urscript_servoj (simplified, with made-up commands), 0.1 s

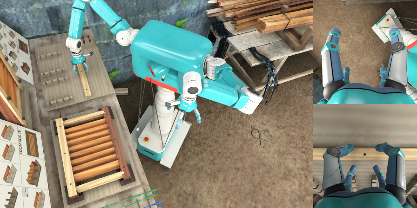R joints 25 130 -68 129 105 -38 5, 202 -542 47, 0 0 -100, 100 4 0, 68, tips 0 -41 123, 40 0 123, 0 41 123, -41 0 123. L joints 101 64 -56 99 -66 113 -25, 415 236 343, 0 0 -100, 0 -100 0, 126, tips 0 73 123, 73 0 123, 0 -73 123, -73 0 123. Torso joints 386. Base. Camera 1036 343 1253, -55 -21 -81, -44 90 6
right: servoj([0.4374, 2.2715, -1.1869, 2.2545, 1.8300, -0.6638, 0.0849])
right: rq_move(117)
right: set_thumb([0.000, -0.041, 0.123])
right: set_index([0.040, 0.000, 0.123])
right: set_middle([0.000, 0.041, 0.123])
right: set_ring([-0.041, 0.000, 0.123])
left: servoj([1.7618, 1.1202, -0.9780, 1.7340, -1.1500, 1.9703, -0.4440])
left: rq_move(0)
left: set_thumb([0.000, 0.073, 0.123])
left: set_index([0.073, 0.000, 0.123])
left: set_middle([0.000, -0.073, 0.123])
left: set_ring([-0.073, 0.000, 0.123])
set_torso([0.386])
set_base([0.000, 0.000, 0.0000])

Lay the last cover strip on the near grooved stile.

right: servoj([0.4048, 2.2237, -1.1787, 2.2440, 1.7554, -0.6502, 0.1590])
right: rq_move(116)
right: set_thumb([0.000, -0.040, 0.123])
right: set_index([0.041, 0.000, 0.123])
right: set_middle([0.000, 0.042, 0.123])
set_base([0.000, 0.000, -0.0002])
